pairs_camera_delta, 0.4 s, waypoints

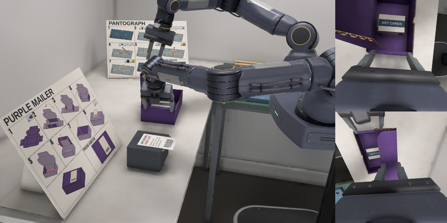R -56 -211 1507, -27 86 44, -95 -32 4, 31. L -35 -18 1469, 5 57 82, 98 11 -14, 91. Base. Camera 677, 4 -91 -42

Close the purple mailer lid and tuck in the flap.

R: position x=-17 y=+8 z=-3 rotation rx=-0.9 ry=+2.1 rz=-4.7 grip=+9 | L: position x=+0 y=+10 z=+6 rotation rx=-0.9 ry=+0.0 rz=+0.0 grip=+1 | base forward=+0 left=+0 turn_left=+0.0
